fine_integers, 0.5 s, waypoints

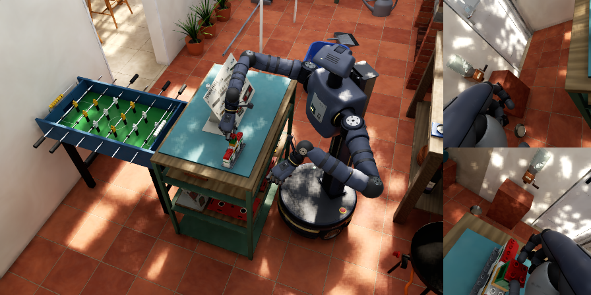R 579 -37 1041, -10 2 -99, 72 69 -6, 17, tips 17 24 107, 17 66 108, 6 45 63, -10 42 56, -22 42 51. L 476 300 1043, 0 0 -100, -100 0 0, 35, tips 15 -12 111, 15 -81 112, 6 -43 74, -10 -40 66, -21 -39 59. Base. Camera 955 1174 2437, -16 -63 -76, -94 33 -7
57921,-3688,104088,-11878,-27949,293,1664,1651,2400,10681,1735,6603,10834,636,4524,6270,-998,4211,5603,-2173,4184,5072,47630,30030,104274,22214,-22171,-12,3544,1516,-1187,11105,1525,-8121,11189,639,-4340,7371,-964,-4000,6613,-2146,-3898,5949,0,0,0

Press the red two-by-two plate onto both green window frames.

57906,-3826,104004,-11890,-27985,114,1628,1695,2304,10690,1735,6607,10833,640,4486,6291,-1050,4164,5660,-2117,4143,5096,47658,29997,104270,22211,-22167,-18,3559,1517,-1167,11103,1523,-8125,11184,641,-4298,7301,-969,-4006,6557,-2128,-3894,5953,3,0,2
